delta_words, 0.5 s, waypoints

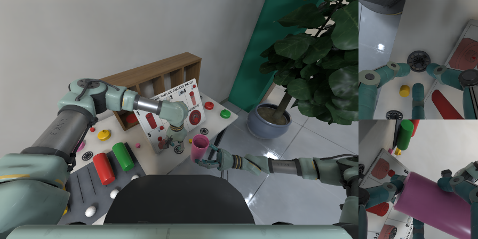R 86 522 243, -98 0 17, 0 -100 1, 56, tips 0 -31 146, 33 19 146, -33 20 146. L -12 557 321, 0 100 0, -100 0 0, 27, tips 0 22 146, 18 -10 146, -19 -11 147. Base. Head 0 48. Camera 1449, 0 75 67, 100 0 0

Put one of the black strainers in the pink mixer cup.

R right 0 close 15t500508498i466492486m535492486 L right 9 down 53 away 18 tipaway 0 open 1t500500500i500500500m500500500 B500500500 E501500
